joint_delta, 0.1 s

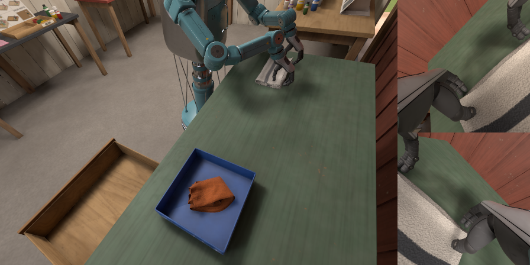R joints 60 24 -66 88 33 -78 56, 553 -108 827, -15 -1 -99, 99 1 -15, 42, tips 15 18 124, 21 75 125, 4 76 125. L joints 46 14 -44 89 17 -87 43, 548 100 827, -16 -1 -99, -99 -2 16, 42, tips 15 -18 124, 21 -75 125, 4 -76 125. Torso joints 296. Base. Camera 657 -988 1437, -39 50 -77, 85 51 -10

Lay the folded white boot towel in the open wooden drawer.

R491499498494495513498501t500500500i500500500m500500500 L489500495492488516506501t500500500i500500500m500500500 B500500500
